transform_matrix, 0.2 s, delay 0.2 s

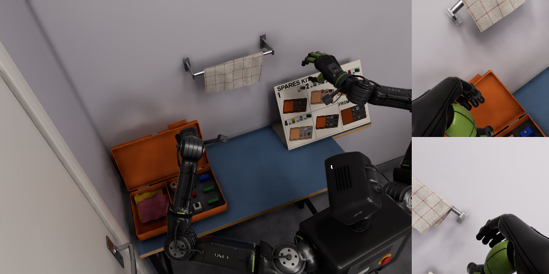R 507 -196 430, 82 3 -58, 57 3 82, 42, tips 15 18 125, 21 75 125, 4 75 125, -13 76 122, -28 78 109. L 526 285 288, 29 -5 -96, -94 19 -29, 42, tips 15 -18 125, 21 -75 125, 4 -76 126, -12 -76 121, -27 -78 109. Base. Camera -305 486 1152, 69 -21 -69, -42 -89 -15
right matrix: -0.045 0.574 0.817 0.507 0.999 0.031 0.033 -0.196 -0.007 0.818 -0.575 0.430; gripper: 0.042; thumb: 0.015 0.018 0.125; index: 0.021 0.075 0.125; middle: 0.004 0.075 0.125; ring: -0.013 0.076 0.122; little: -0.028 0.078 0.109
left matrix: -0.199 -0.936 0.289 0.526 -0.980 0.193 -0.049 0.285 -0.010 -0.293 -0.956 0.288; gripper: 0.042; thumb: 0.015 -0.018 0.125; index: 0.021 -0.075 0.125; middle: 0.004 -0.076 0.126; ring: -0.012 -0.076 0.121; little: -0.027 -0.078 0.109
base: 0.000 0.000 0.000

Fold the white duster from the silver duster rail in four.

right matrix: -0.011 0.515 0.857 0.526 1.000 0.012 0.006 -0.151 -0.007 0.857 -0.515 0.461; ring: -0.013 0.075 0.122
left matrix: -0.197 -0.883 0.426 0.539 -0.980 0.178 -0.086 0.228 0.000 -0.435 -0.900 0.365; index: 0.021 -0.076 0.126
